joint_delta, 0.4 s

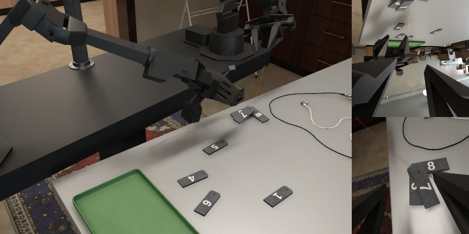R joints 59 45 69 -124 -24 -66, 351 146 84, 9 81 -59, 99 -15 -5, 48. L joints -4 -17 153 85 58 -151, 315 315 161, 37 -82 -43, 92 25 31, 30. Camera 824 -529 535, -61 58 -54, 69 72 0

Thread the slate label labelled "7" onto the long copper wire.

R492379620557507443500
